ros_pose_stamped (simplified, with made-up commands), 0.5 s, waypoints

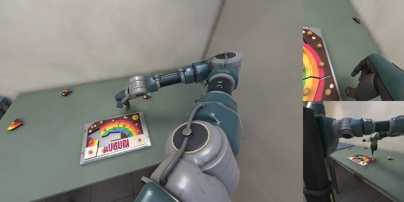R 453 -311 69, 3 1 -100, 100 4 3, 14, tips 15 26 125, 15 68 125, 6 42 73, -10 41 64, -22 40 58. Base. Head -55 49. Camera 96 -69 581, 38 -54 -75, -82 -57 0
pose: {position: {x: 0.4527, y: -0.3110, z: 0.0688}, orientation: {x: 0.694, y: 0.720, z: 0.013, w: 0.006}}
gripper: {position: 0.0141}
thumb: {thumb_x: 0.0150, thumb_y: 0.0260, thumb_z: 0.1247}
index: {index_x: 0.0150, index_y: 0.0679, index_z: 0.1254}
middle: {middle_x: 0.0063, middle_y: 0.0424, middle_z: 0.0726}
ring: {ring_x: -0.0097, ring_y: 0.0407, ring_z: 0.0636}
little: {little_x: -0.0216, little_y: 0.0397, little_z: 0.0581}
base: {forward: 0.0000, left: 0.0000, turn_left: 0.000}
head: {pan: -0.960, tilt: 0.850}

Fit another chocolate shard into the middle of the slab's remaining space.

pose: {position: {x: 0.4416, y: -0.4836, z: 0.0612}, orientation: {x: 0.847, y: 0.532, z: 0.002, w: 0.002}}
gripper: {position: 0.0143}
thumb: {thumb_x: 0.0152, thumb_y: 0.0259, thumb_z: 0.1248}
index: {index_x: 0.0147, index_y: 0.0677, index_z: 0.1258}
middle: {middle_x: 0.0062, middle_y: 0.0430, middle_z: 0.0737}
ring: {ring_x: -0.0097, ring_y: 0.0408, ring_z: 0.0660}
little: {little_x: -0.0214, little_y: 0.0387, little_z: 0.0595}
base: {forward: 0.0001, left: 0.0000, turn_left: 0.000}
